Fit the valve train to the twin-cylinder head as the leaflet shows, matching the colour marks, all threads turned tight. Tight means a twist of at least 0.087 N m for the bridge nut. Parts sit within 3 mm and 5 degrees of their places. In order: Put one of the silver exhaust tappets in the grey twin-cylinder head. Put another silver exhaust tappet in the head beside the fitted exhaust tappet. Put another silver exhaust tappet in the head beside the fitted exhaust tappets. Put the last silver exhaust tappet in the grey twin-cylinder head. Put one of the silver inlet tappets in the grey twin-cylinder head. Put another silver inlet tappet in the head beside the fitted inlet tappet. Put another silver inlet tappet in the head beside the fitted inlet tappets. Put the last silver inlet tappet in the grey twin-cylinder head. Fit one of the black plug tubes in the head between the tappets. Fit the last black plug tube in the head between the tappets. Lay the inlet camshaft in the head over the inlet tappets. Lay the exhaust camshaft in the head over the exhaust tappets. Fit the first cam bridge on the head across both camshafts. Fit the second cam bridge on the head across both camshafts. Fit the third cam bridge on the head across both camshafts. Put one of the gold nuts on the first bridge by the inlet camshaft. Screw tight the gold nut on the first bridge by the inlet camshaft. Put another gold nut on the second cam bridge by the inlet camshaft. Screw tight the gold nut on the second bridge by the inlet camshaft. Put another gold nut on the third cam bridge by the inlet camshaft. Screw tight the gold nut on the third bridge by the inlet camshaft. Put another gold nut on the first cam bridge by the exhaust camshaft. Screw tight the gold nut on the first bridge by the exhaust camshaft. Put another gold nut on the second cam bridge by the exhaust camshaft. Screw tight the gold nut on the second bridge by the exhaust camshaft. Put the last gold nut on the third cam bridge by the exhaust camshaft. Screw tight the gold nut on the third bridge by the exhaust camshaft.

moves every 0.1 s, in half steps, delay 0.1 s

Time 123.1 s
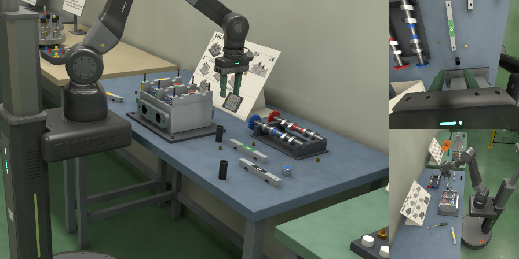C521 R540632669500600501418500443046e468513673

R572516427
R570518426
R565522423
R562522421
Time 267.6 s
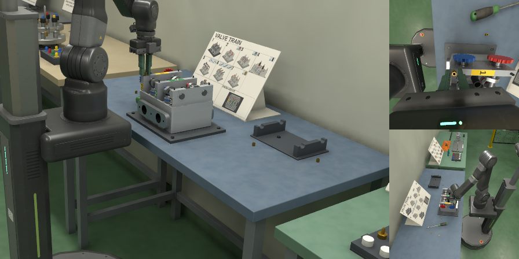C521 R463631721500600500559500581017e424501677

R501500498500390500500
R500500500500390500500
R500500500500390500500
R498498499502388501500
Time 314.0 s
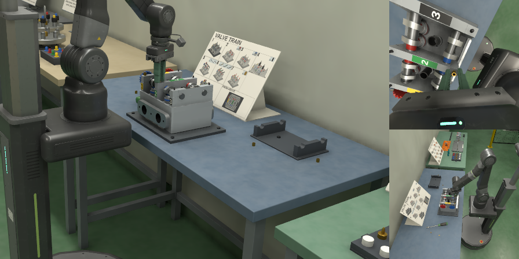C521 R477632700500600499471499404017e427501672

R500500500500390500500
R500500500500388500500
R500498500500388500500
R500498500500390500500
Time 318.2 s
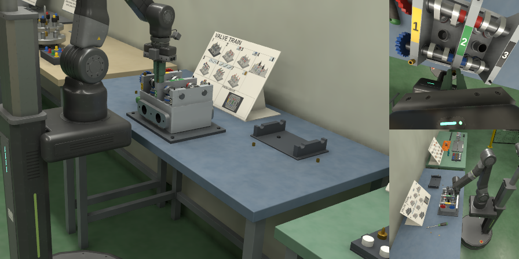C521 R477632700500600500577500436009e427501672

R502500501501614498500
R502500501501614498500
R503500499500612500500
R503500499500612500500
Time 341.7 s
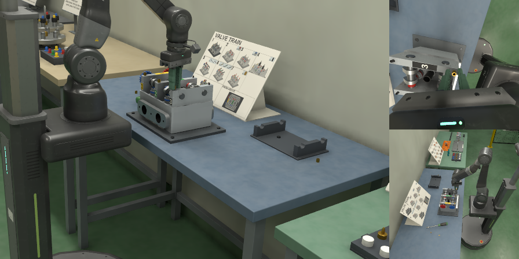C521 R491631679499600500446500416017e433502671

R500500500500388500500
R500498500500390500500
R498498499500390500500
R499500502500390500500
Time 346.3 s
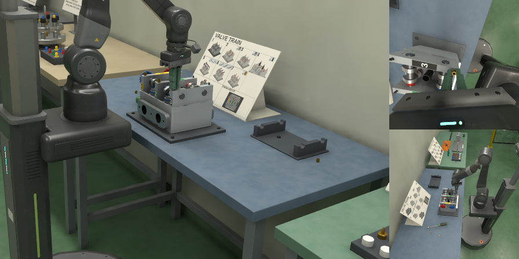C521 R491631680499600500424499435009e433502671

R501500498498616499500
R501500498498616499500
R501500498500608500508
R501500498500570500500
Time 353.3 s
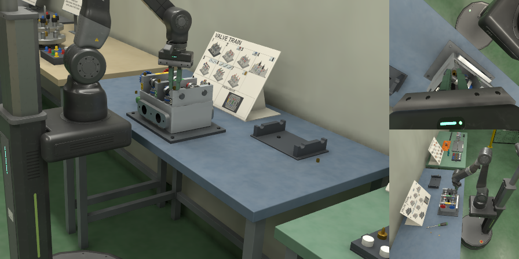C521 R492632680500600500403500525017e433502671

hold
hold
hold
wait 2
R500498500500454500500
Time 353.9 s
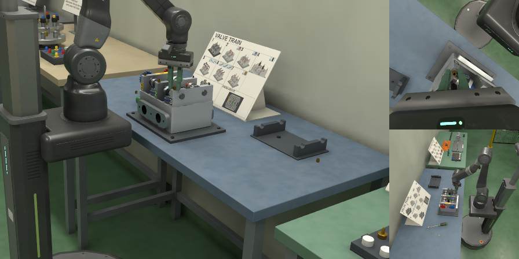C521 R491632679500600501403499526017e433502671

R500498500500408500500
R499500502500390500500
R499500502500390500500
R498500499500390500500
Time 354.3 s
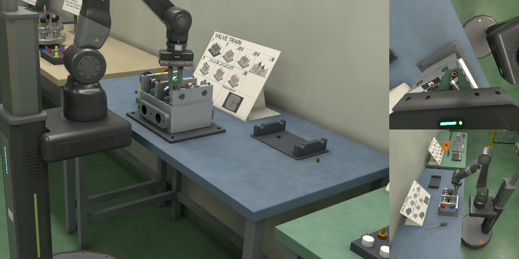C521 R491632680499600500407499463017e433502671

R498500499500390500500
R500500500500388500500
R500500500500388500500
R500498500500390500500
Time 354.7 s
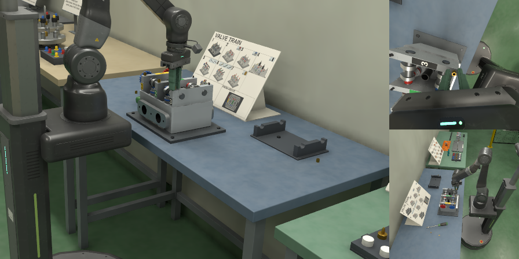C521 R491632679499600500455499411017e433502671

R497498501500390500500
R499500502500388500500
R500500500500388500500
R500500500500390500500
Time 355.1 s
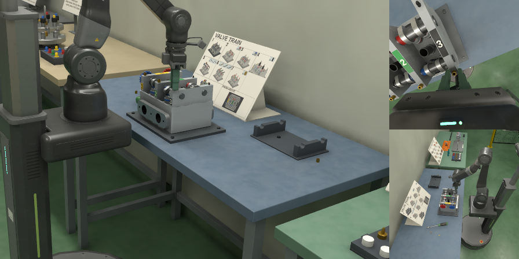C521 R491632680500600500546500411017e433502671

R498500499500390500500
R498500499500388500500
R500498500500388500500
R500498500500390500500
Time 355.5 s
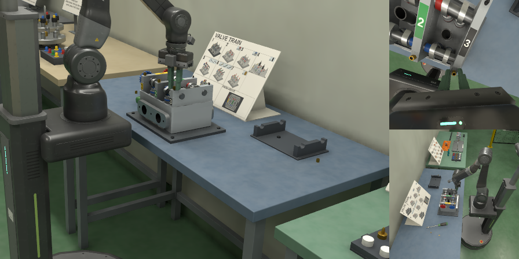C521 R491632679500600500593500464017e433502671

R500500500500390500500
R500500500500390500500
R500500500500388500500
R499500502500388500500
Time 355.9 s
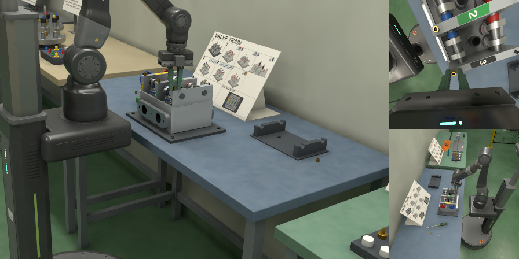C521 R492631679500600500590500544017e433502671

R497500501500390500500
R498500499501390498500
R500500500501392498490
R500498500500408500500
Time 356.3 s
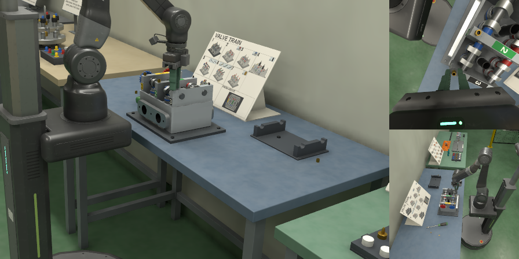C521 R491632680500600500528500596017e433502671

R500498500500428500500
R500500500500460500500
R498500499500486500500
hold
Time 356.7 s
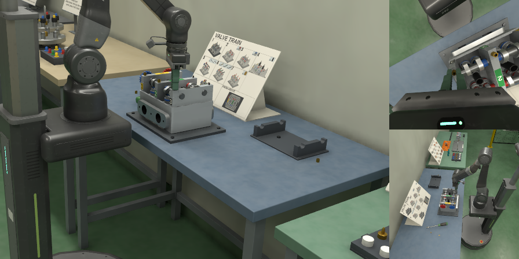C521 R492631680500600500475500597010e433502671

R498500499500500500497
R498500499500500500497
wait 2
R498500499500550500500
R498500499500598500500
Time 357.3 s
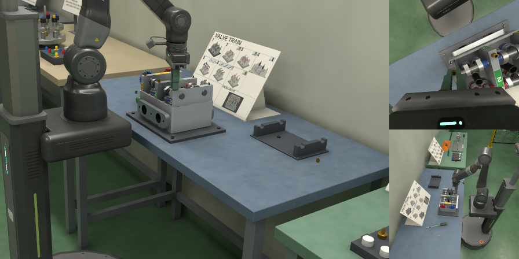C521 R492631680500600501478499598009e433502671

R498500499500614500500
R498500499500616500500
R499500502500616500500
R499500502500616500500
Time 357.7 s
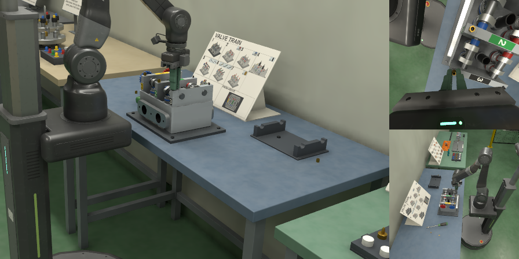C521 R492631679501600500568499574009e433502671

R499500502500616500500
R499500502500616500500
R499500502500616500500
R499500502500616500500
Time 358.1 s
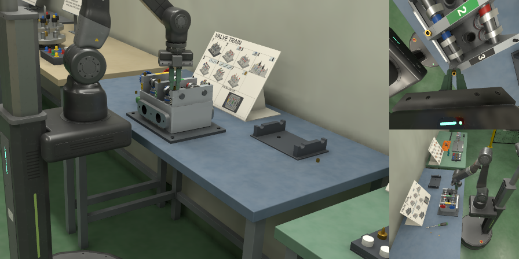C521 R491631679500600499600500496009e433502671

R501500503500616500500
R501500503500616500500
R502500501500616500500
R502500501500616500500
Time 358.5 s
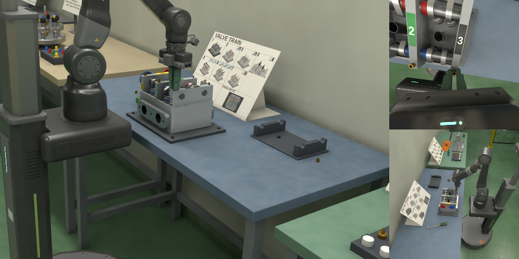C521 R491632679500600499561500421009e433502671

R502500501500616500500
R502500501500616500500
R502500501500616500500
R502500501501618498500
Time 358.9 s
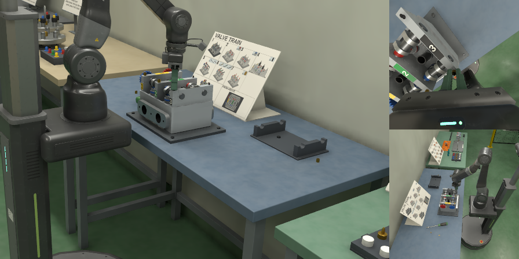C521 R491632680499600500480500402009e434502671

R503500499498618499500
R503500499500616500500
R501500498500616500500
R501500498498616499500
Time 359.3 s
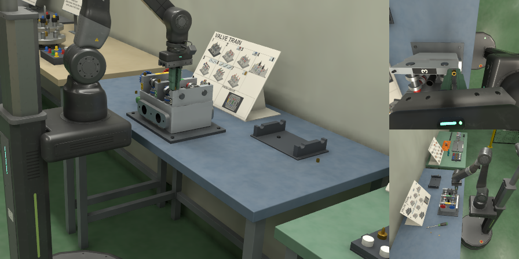C521 R491632680499600501412499453009e434502671

R501500498498616499500
R501500498500608500508
R501500498500570500500
R501500498500528500500
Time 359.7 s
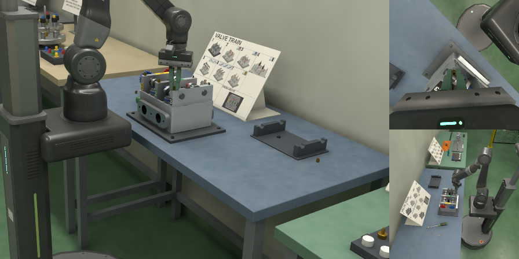C521 R491632680499600501402499520009e433502671

hold
hold
R497500501498500499500
hold
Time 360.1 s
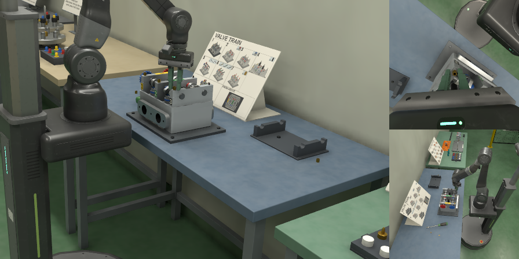C521 R492632680500600501404500526017e433502671

hold
hold
R500498500500454500500
R500498500500408500500
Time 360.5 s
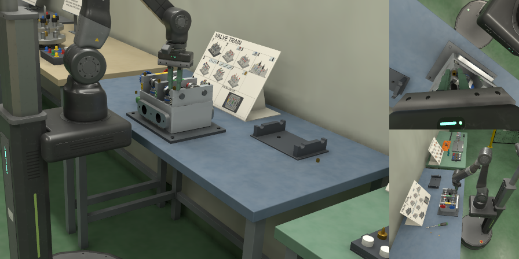C521 R491632680500600500403500522017e433502671

R500500500500390500500
R498500499502390501500
R498500499502390501500
R500500500500388500500
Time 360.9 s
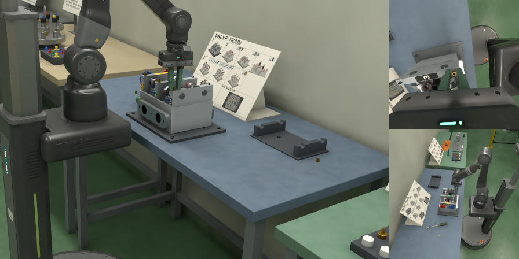C521 R491632680499600501416500445017e433502671

R500500500498388499500
R500500500500390500500
R497498501500390500500
R498498499500388500500
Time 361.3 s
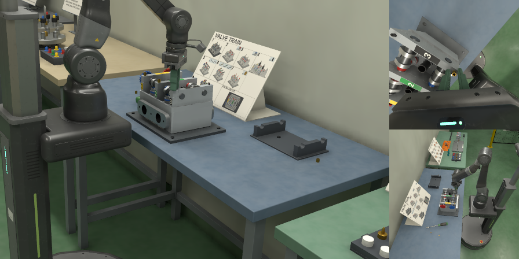C521 R492632680499600500495500400017e433502671

R500500500500388500500
R500500500500390500500
R499500502500390500500
R498500499500388500500
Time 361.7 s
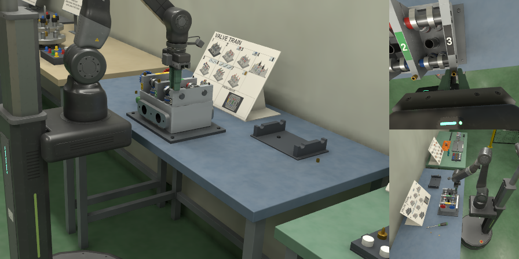C521 R492632679500600500562500422017e433502671

R500500500500388500500
R500500500500390500500
R500500500500390500500
R500500500500388500500
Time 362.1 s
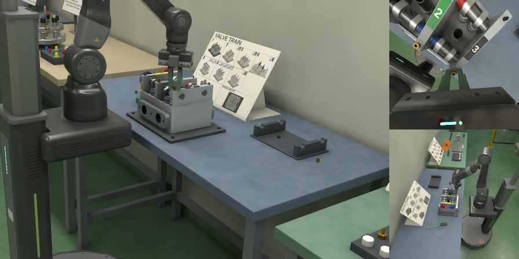C521 R492632679500600500600500494017e433502671

R499498502500388500500
R499498502500390500500
R498500499501390498500
R498500499501388498500
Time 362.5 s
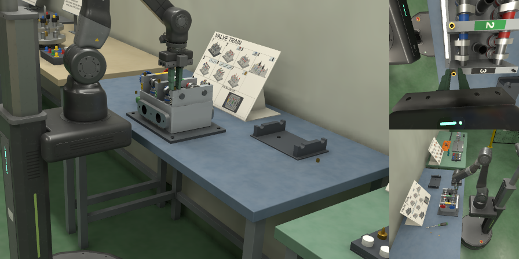C521 R492632680500600500572500569017e433502671

R500500500500388500500
R500500500500392500490
R500500500500408500500
R497498501500430500500
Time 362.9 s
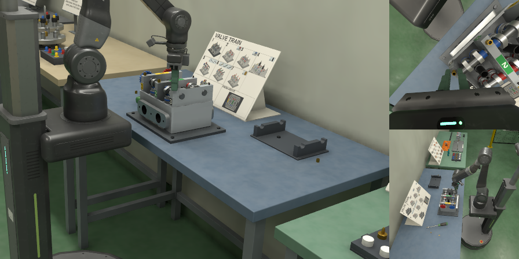C521 R492632679500600500492500600014e433502671

R499498502500460500500
hold
hold
R500498500500500500497
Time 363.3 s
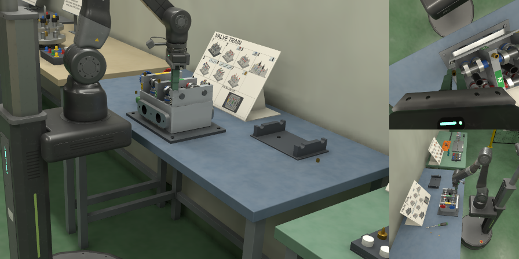C521 R492632680500600500474500597009e433502671

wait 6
R500498500501548498500
R500498500501594498500
R500498500500612500500
R500498500500614500500
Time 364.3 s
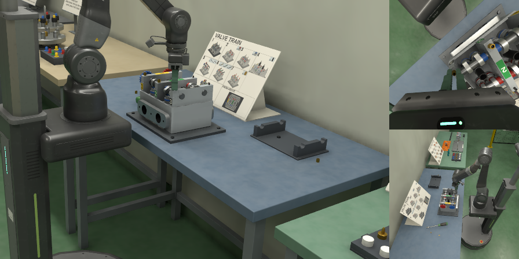C521 R492632680501600500508500600009e433502671

R500498500500614500500
R500498500500614500500
R500498500500614500500
R500498500500614500500
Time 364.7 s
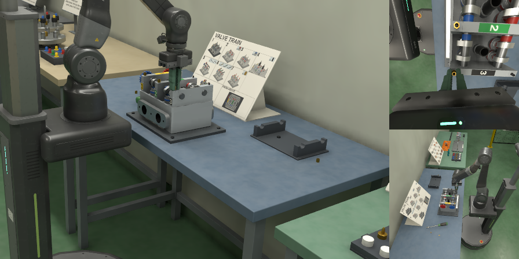C521 R491632679500600500580500559009e433502671

R500498500500612500500
R502498501500612500500
R502498501500614500500
R502498501498614499500
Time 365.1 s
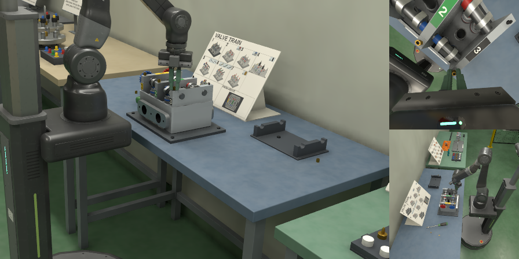C521 R491632679500600500598500479009e434502671

R502498501498614499500
R502498501500614500500
R502498501501614498500
R502498501501614498500
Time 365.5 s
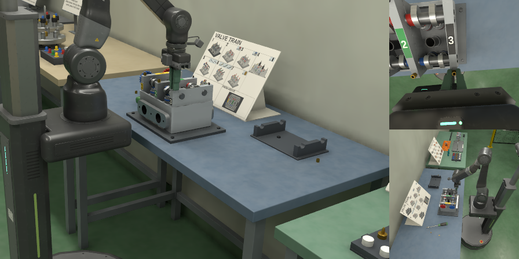C521 R491632679499600499549500413009e434502671

R502498501500614500500
R502498501500614500500
R503498499498612499500
R503498499498612499500
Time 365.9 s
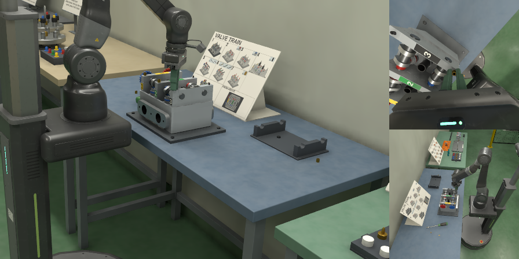C521 R491632680499600500456500410009e434502671

R503498499500614500500
R503498499501614498500
R501498498498614499500
R501498498498612499500
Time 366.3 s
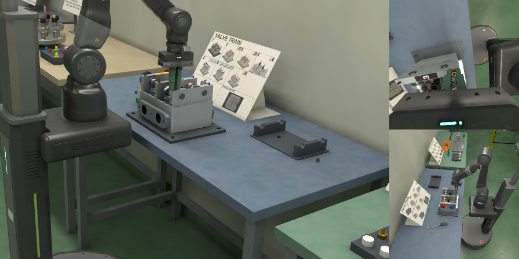C521 R491632680499600501404500473009e434502671

R501498498500600500500
R501498498500584500500
R500498500500564500500
R500498500500546500500
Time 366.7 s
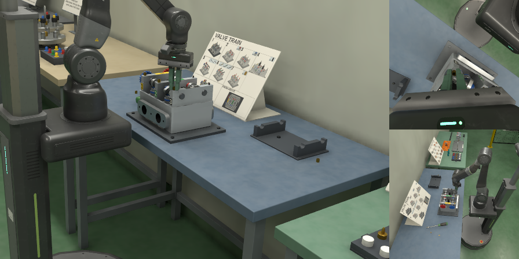C521 R491632680500600501407499536009e434502671

R500498500500532500500
R500498500500526500500
R500498500500524500500
R500498500500522500500
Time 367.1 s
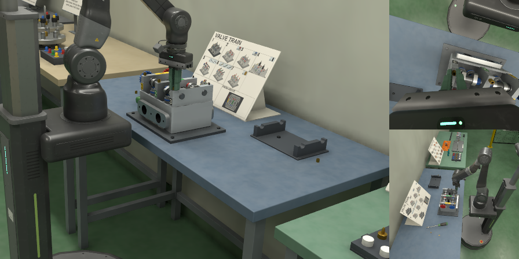C521 R491632680500600501420499560009e434502671

R500498500500524500500
R500498500500526500500
R500498500500526500500
R500498500500526500500
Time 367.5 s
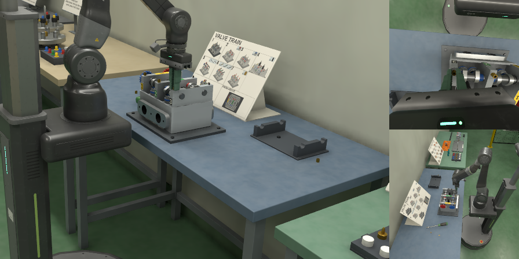C521 R492632680500600501433499575010e433502671

R500498500500520500500
R498498499500512500500
R498498499500506500500
hold
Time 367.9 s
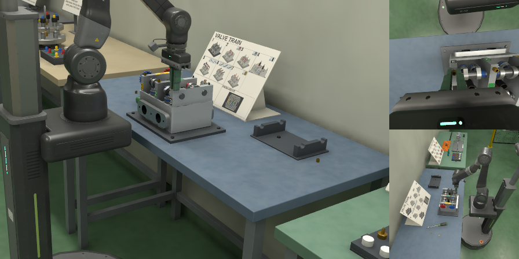C521 R492632680500600501442499582010e433502671

hold
R498498499500502500510
R498498499500502500507
hold
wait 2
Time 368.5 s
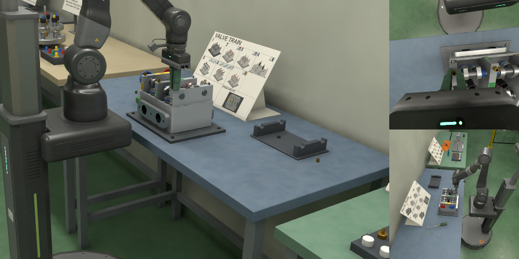C521 R492632680501600501444500583020e433502671

hold
hold
hold
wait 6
R500486500
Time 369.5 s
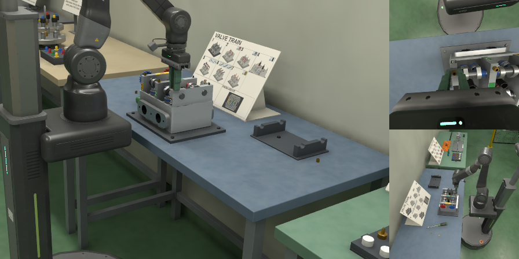C521 R492632680500600501444499583017e433502671

R503472499500496500500
R516462494500482500500
R538462486500466500509
R568474477499444502500
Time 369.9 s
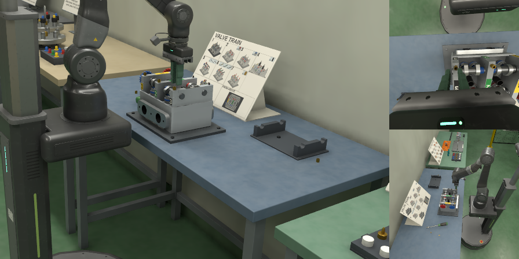C521 R496625678501600501433499575017e430501669

R589490470497424501500
R601502466498414499500
R604510466500410500500
R602516464500410500500
